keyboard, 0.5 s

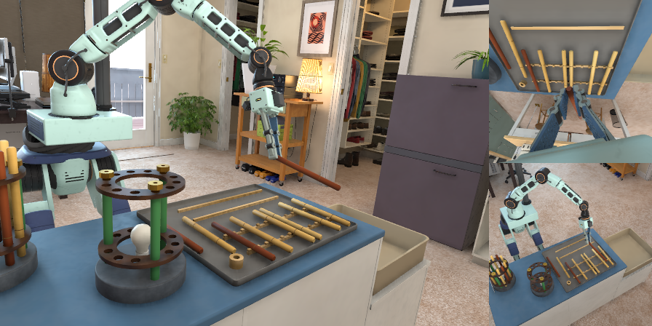R 105 224 1004, 22 91 -35, 54 19 82, 15. Base. Camera 1131, 2 25 97, 100 -7 0

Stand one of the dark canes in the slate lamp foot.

> a76 r71 s99 i1 q14 j20 x15
